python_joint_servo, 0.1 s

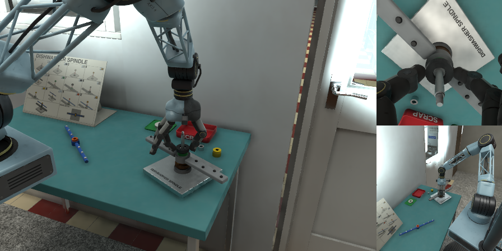R joints 71 48 60 119 -58 49 -101, 568 -231 116, 0 0 -100, -59 81 0, 43, tips 0 -34 175, 30 99 175, 0 32 178, -30 94 176. Torso joints 521. Camera -197 -793 669, 73 52 -45, 58 -81 1
arm.servo_j([1.234, 0.844, 1.049, 2.084, -1.018, 0.864, -1.764])
arm.gripper.move(0.043)
arm.move_thumb(0.000, -0.034, 0.175)
arm.move_index(0.030, 0.099, 0.175)
arm.move_middle(0.000, 0.032, 0.178)
arm.move_ring(-0.030, 0.094, 0.176)
torso.move(0.521)

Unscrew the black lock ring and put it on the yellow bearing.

arm.servo_j([1.189, 0.789, 0.972, 2.084, -0.946, 0.804, -1.410])
arm.gripper.move(0.046)
arm.move_thumb(0.000, -0.037, 0.175)
arm.move_index(0.030, 0.101, 0.174)
arm.move_middle(0.000, 0.034, 0.178)
arm.move_ring(-0.030, 0.096, 0.175)
